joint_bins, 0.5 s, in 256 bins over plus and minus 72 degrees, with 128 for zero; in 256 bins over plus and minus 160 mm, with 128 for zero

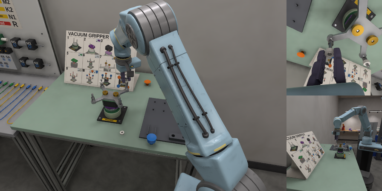R joints 22 41 -20 82 -4 69 -36, 544 -329 178, 1 -1 -100, 48 88 0, 17. Torso joints 561. Base. Camera 149 261 651, 35 -70 -62, -89 -46 2

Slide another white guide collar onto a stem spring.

128 130 128 128 129 126 129 34 128 128 128 128
